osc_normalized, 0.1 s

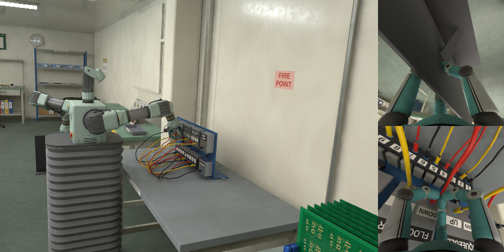R 619 70 182, 43 1 -90, 0 100 1, 1, tips 0 -11 133, 7 5 131, -4 4 132. L -66 677 51, -1 25 -97, 3 -97 -25, 0, tips 0 7 147, 5 -6 146, -4 -6 145. Base. Camera -199 -1840 650, 41 89 -18, 91 -41 6

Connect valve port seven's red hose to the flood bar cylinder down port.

[0.006, 0.010, 0.001, 0.000, 0.000, 0.000, 0.83, 0.000, 0.000, 0.000, 0.000, 0.000, 0.000, 0.000, 0.000, 0.000, 0.000, 0.000, 0.000, 0.000, 0.000, 0.000, 0.19, 0.000, 0.000, 0.000, 0.000, 0.000, 0.000, 0.000, 0.000, 0.000, 0.000, 0.000, 0.000]
